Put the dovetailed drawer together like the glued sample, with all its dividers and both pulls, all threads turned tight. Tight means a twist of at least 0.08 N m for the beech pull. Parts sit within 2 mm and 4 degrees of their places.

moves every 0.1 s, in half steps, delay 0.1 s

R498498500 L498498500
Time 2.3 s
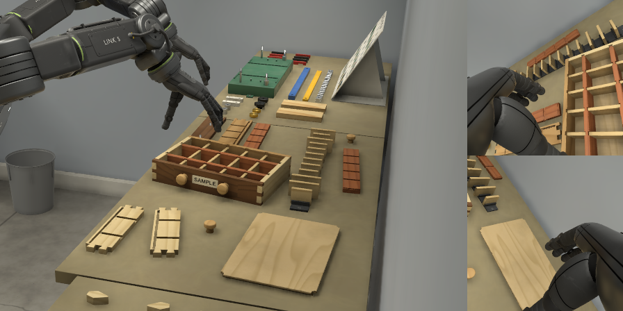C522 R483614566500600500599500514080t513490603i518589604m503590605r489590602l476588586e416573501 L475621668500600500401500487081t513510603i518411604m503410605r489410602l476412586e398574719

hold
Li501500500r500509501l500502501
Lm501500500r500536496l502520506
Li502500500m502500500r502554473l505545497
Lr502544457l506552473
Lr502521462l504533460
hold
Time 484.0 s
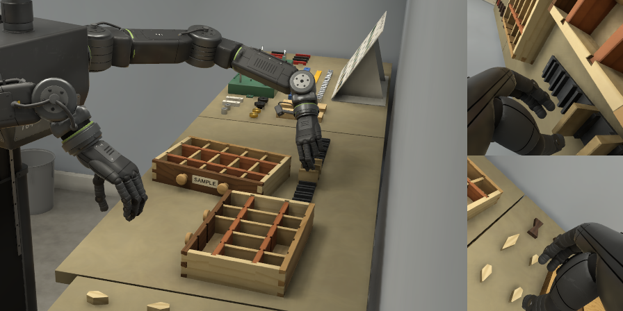C522 R458628501500600500597500476038t513514604i518565606m503565605r490565603l477567591e361592490 L555666648533594492524500597027t512480605i520441605m506441605r492466555l482467550e482606700

L498498500500500500500
L498510500t500495500i500506500m500505500
L498532498
L498542498t500495500i500506500m500505500e506512486
Lt500495500i500506500m500505500
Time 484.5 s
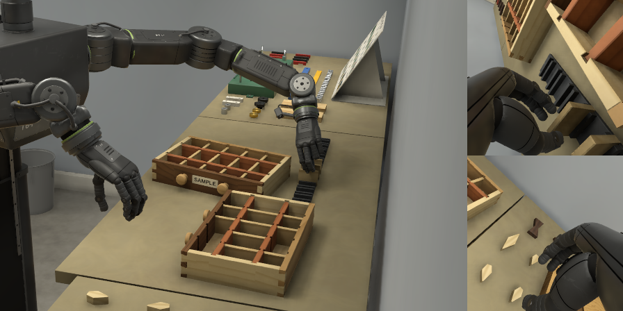C522 R458628501500600500597500476038t513514604i518565606m503565605r490565603l477567591e361592490 L555669648533594492524500597018t512476605i520446606m506445605r492466555l482467550e482606699

L498514500t500496500i500506500m500505500
Lt500495500i500506500m500505500
Lt500495500i500506500m500506500
Lt500495500i500506500m500506500
Lt500500499i499502499m500506500
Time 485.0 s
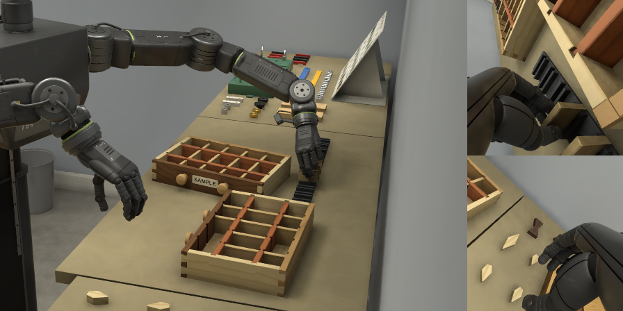C522 R458628501500600500597500476038t513514604i518565606m503565605r490565603l477567591e361592490 L555672648533594492524500597006t512471605i521453606m506452606r492466555l482467550e483607698

L498496500t501495498i499505498m499502499
L498486500t501488496i498507497m499503497r500500498l500500499
L498468500t502481494i498507497m499504497l500500498
L494450496t502481493i498506497m500504497r500500497
L488432484i498507497l501500498
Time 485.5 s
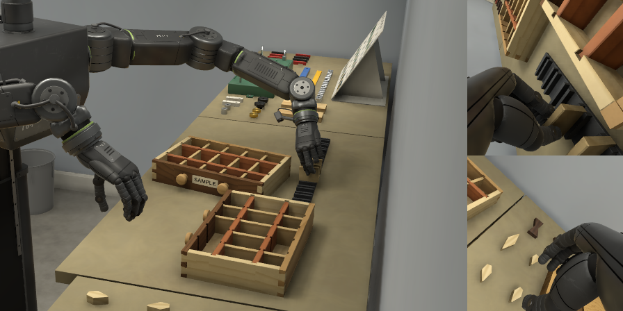C522 R458628501500600500597500476038t513514604i518565606m503565605r490565603l477567591e361592490 L555670648533594492524500597003t512471605i520455606m505455605r492466554l482467549e483607698

L475430465t503483494i499506497m500506497r499500498l501500498
L460438439i499506497r499500498
L446452415498500498500e496476508
Re504502500 L433466398i499506497r500500498l500500498e500478500
L427476388e506480492
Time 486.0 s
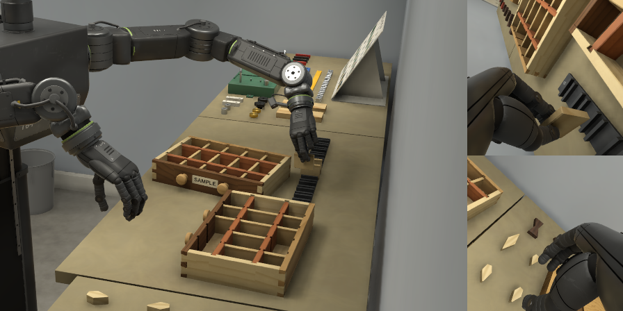C522 R458628501500600500597500476038t513514604i518565606m503565605r490565603l477567591e361592490 L549658638534594492524500597003t511470604i520456606m506453605r491466551l483467546e481602702

L423482384e512486482
L423484382498502500500t505484494i498505497r500499498l500499498e517484472
L421484382e519484467
L423484382496502500500e525480455
L423482382
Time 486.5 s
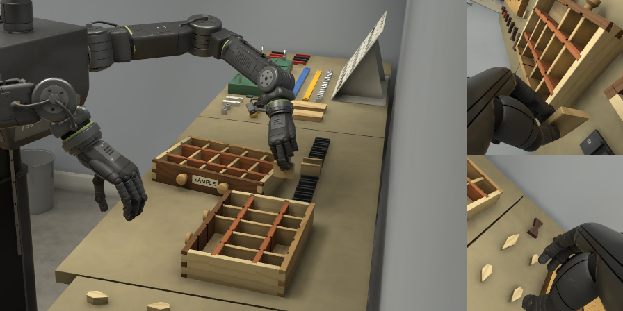C522 R458628501500600500597500476038t513514604i518565606m503565605r490565603l477567591e361592490 L534654613534594491524500597003t511471604i520456606m506453605r492465548l482466544e483598698

L423484382i499505497r500499499l500499499
L423482382498500498500
L423484382e530472419
L421482382496500498500e528470411
L421484384e523468405
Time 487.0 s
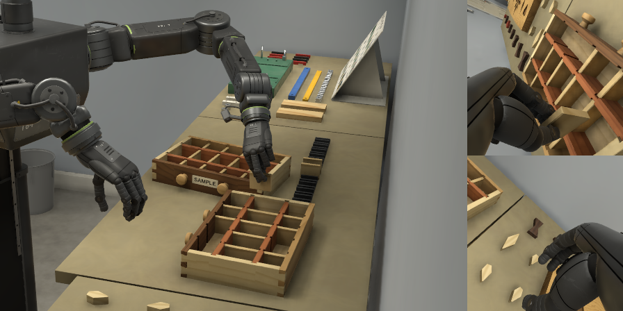C522 R458628501500600500597500476038t513514604i518565606m503565605r490565603l477567591e361592490 L519651589535593490524501597003t511471604i520456606m506454605r492464547l482465543e489593686

L423482384
L423484384
L423484384
L425490388e505488390
L431500396496500500500e499494392
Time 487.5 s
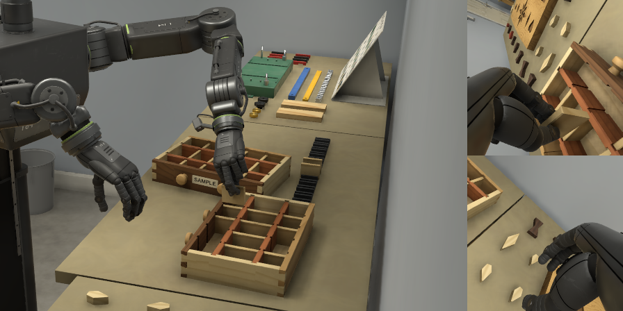C522 R458628501500600500597500476038t513514604i518565606m503565605r490565603l477567591e361592490 L504648564535593489524502597003t511471604i520456606m506454605r492464547l482465543e493588665

L444518415e498508410
L456538439t506483494i499505497r500499499
L473548463
L486546482
L494536496
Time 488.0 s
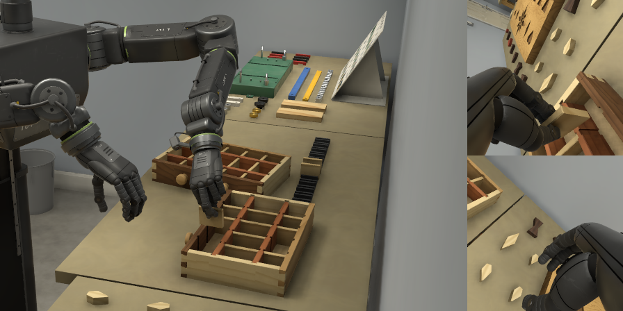C522 R458628501500600500597500476038t513514604i518565606m503565605r490565603l477567591e361592490 L495654549535593488524503597003t512471604i520456606m506454605r492464547l482465542e493589648

hold
hold
hold
hold
L500500502500494500500
L500500502500486502500
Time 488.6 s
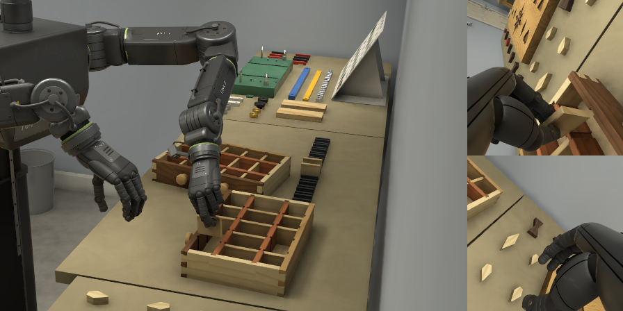C522 R458628501501600500597500476038t513514604i518565606m503565605r490565603l477567591e361592490 L494657549535593488524503597003t512471604i520456606m506454605r492464547l482465542e493593647

L500502500500482502500
L498502500498480502500
L498504502498486500500
L498506502498492498500
L498508504498496496500
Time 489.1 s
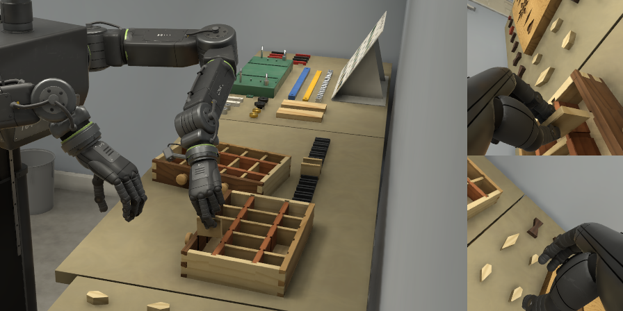C522 R458628501500600500597500476038t513514604i518565606m503565605r490565603l477567591e361592490 L494658549535593491514504599003t512471604i520456606m506454605r492464547l482465542e494595646

L496510504
L496508504
L496506504500500502500
L498504502502500508500
L502504502504500514500
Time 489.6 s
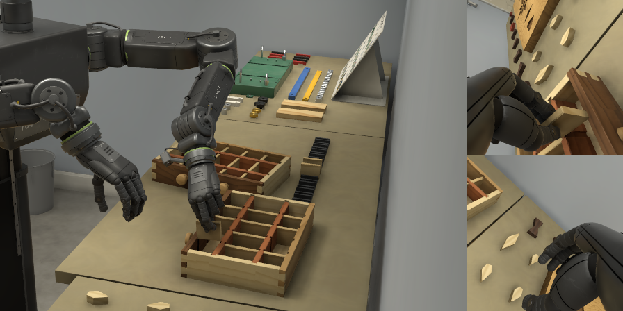C522 R458628501500600500597500476038t513514604i518565606m503565605r490565603l477567591e361592490 L494660549537593491512504599003t512471604i520456606m506454605r492464547l482465542e494596646

L504504502504500516500
L504504502504500516500e498490490
L502504502502500508500
L498504502498500500500
L498502502498500496500
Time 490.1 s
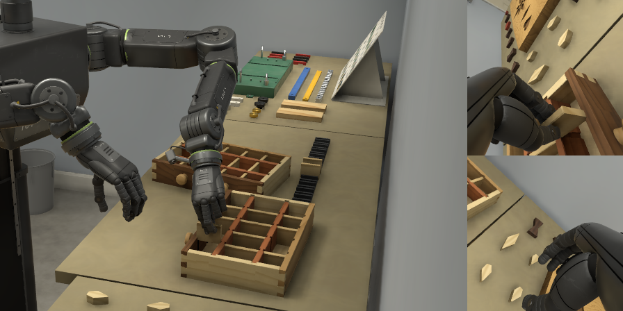C522 R458628501500600500597500476038t513514604i518565606m503565605r490565603l477567591e361592490 L495661549528596494512503599003t512471604i520456606m506454605r492464547l482465542e493595645

hold
hold
hold
L498506502
L498516502t507483494i498505497
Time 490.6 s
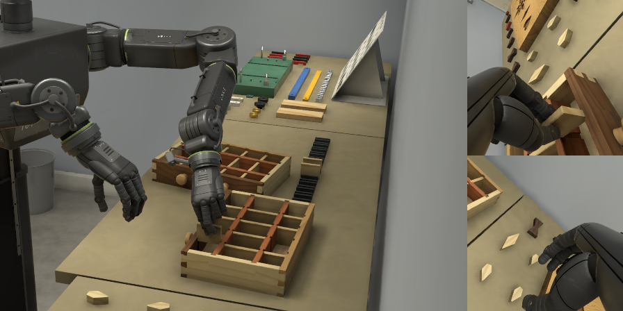C522 R458628501500600500597500476038t513514604i518565606m503565605r490565603l477567591e361592490 L495662549529595493512503599003t512471604i520456606m506454605r492464547l482465542e493595645

L498530502500500498500
L500540502
L500544502
L500540504
L500530502
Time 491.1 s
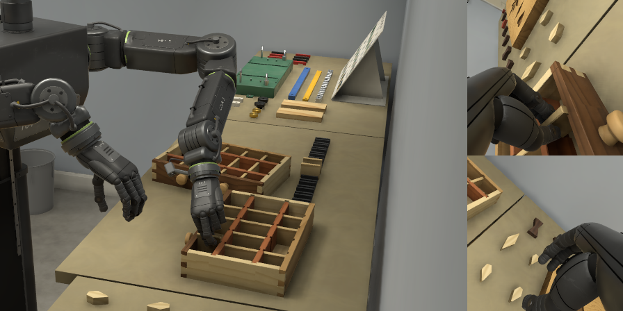C522 R458628501500600500597500476038t513514604i518565606m503565605r490565603l477567591e361592490 L495668549530595494512503599003t512471605i520456606m506454605r492464547l482465542e493599644

L498520502
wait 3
Lt505487496i500502499m499505498
L500504504t502496499i500501500m500502499
Lt500501500i500499500m500499500
L500502504t500501500i500498501
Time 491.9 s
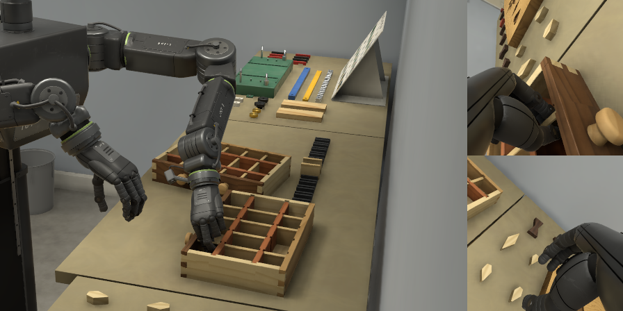C522 R458628501501600500597500476038t513514604i518565606m503565605r490565603l477567591e361592490 L495671549530595493512503599004t512471605i520456606m506454605r492464547l482465542e493602644

Lt500501500m500498500
L500496504t500502500i499497501m500497500
L498482502t501505500i499494500m500494500r500501501l500500501
Re504500500 L498464502t501510500i500485500m500489500l500501503e500472502
L498438504t501508499i500491498r500502505l500502505e500454504
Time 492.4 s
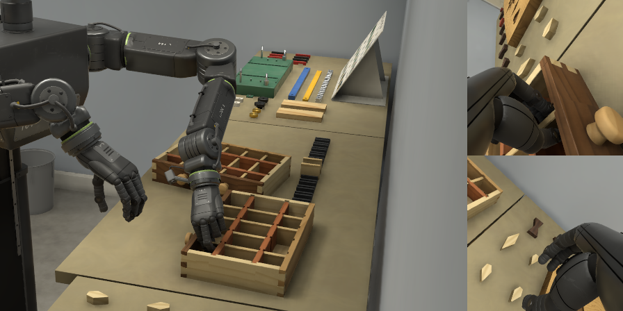C522 R458628501500600500597500476038t513514604i518565606m503565605r490565603l477567591e361592490 L495671549530595493512503599011t512475605i519452607m506450605r492464547l482465543e493602644

L500416508t500503500i501491498r500501504l500501504
L509410520498502500500m499498500r500500504
L519416538t500499500i500497500r500501504l501500501
L536442565500502500500r500501504l501500501
L548466589502502498500l500500501e502474584
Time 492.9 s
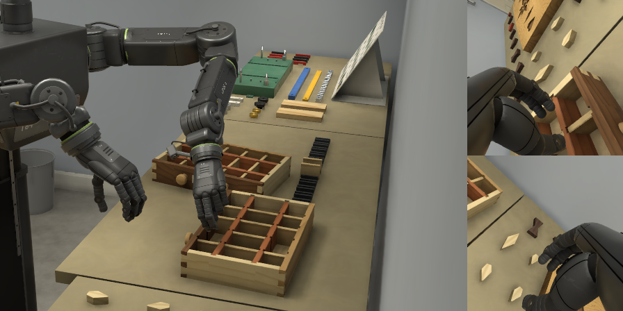C522 R457628501501600500597500476038t513514604i518565606m503565605r490565603l477567591e361592490 L496657551530595493513504599028t512481605i520440606m505440605r492466552l482467547e494592648

L559488606502504498500l500500501e501488596
L565502616l500500501e495494608
L569508622500504500500l500500502
L569512624502504500500l500500501
L569510624
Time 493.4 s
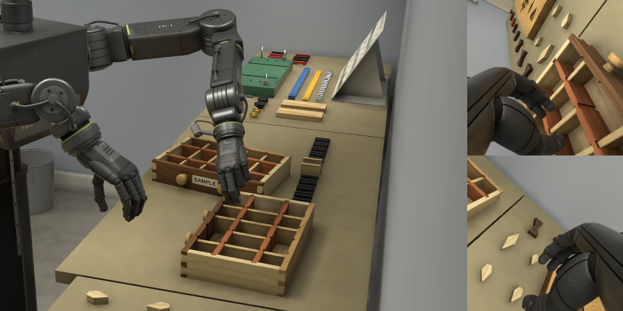C522 R458628501500600500597500476038t513514604i518565606m503565605r490565603l477567591e361592490 L508653571531595492515503599027t513481604i519440606m505440605r492466555l482467549e493589668

L569510624502504498500
L569510624e472526591
L569512624502504498500e470526583
L569510622502504498500e468524575
L569510622502504498500e470522563
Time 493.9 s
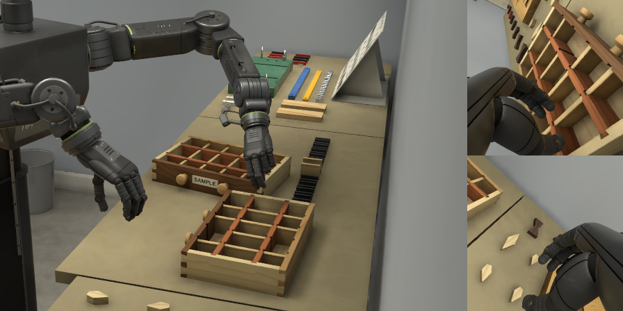C522 R458628501500600500597500476038t513514604i518565606m503565605r490565603l477567591e361592490 L522656597531595492517502598027t513481604i519440606m505440605r492466555l482467550e488594689

L569510624502504498500
L569510622502504498500
L569510622502504498500
L569510622502504498500
L569510622502504498500
